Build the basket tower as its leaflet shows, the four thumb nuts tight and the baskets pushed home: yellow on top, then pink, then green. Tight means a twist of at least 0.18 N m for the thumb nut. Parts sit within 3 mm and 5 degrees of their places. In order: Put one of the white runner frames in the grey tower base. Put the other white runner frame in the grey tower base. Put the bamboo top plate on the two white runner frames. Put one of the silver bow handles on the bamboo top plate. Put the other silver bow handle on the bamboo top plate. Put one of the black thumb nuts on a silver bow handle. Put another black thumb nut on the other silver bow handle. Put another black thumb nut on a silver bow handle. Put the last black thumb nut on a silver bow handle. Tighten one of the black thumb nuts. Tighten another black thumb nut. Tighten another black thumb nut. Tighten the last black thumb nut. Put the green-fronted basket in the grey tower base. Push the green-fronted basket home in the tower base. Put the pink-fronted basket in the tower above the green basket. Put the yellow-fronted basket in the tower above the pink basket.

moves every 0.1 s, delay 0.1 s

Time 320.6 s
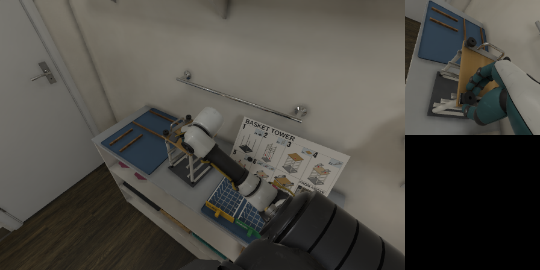C543 R486634374501600501442500582024t515528624i524568625m507565625r489542556l478542551e550622304 E457543

R499498499499450501500t499501499i500497500
R498498499499451501500i500497500
R498497500500451501500t500504500i500498501m500496500r501498510l501497509
R498498500500451501500t501501500i500501500m500499499
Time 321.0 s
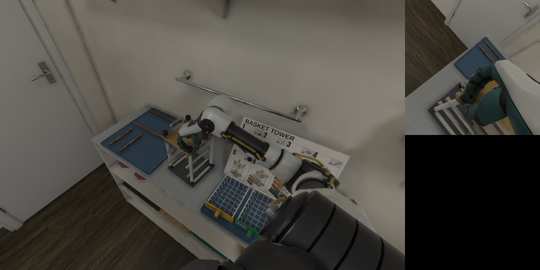C543 R486634373501600500403501525022t514529624i524566625m506566625r490542556l478542551e566605315 E457543

R499498499500452501500t501507499i500499500m500497499r500499507l501499506
R498498499499466501500t501513497i499497499m500495498r500501498l500501498
R498498499499484500500t500513496i499496499r500500497l501500497
R499498498500497500500t500514496i499495499m500494498r500500497l501500497
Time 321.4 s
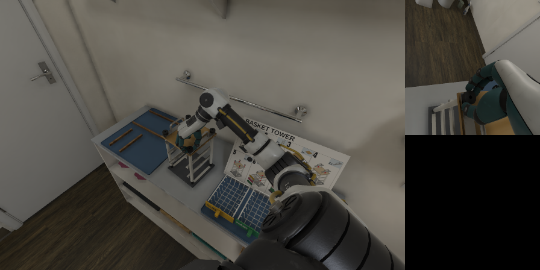C543 R486634374500600500404500470019t516530624i523565625m507563625r490541563l479540557e555605322 E457543

R499498498500502500500t499514496r500500497l501501498
R499498498500517500500i500495499l500500498
R499498499500535500500t499513496r500500497l500500498
R499498498500546500500r500501497l500500498
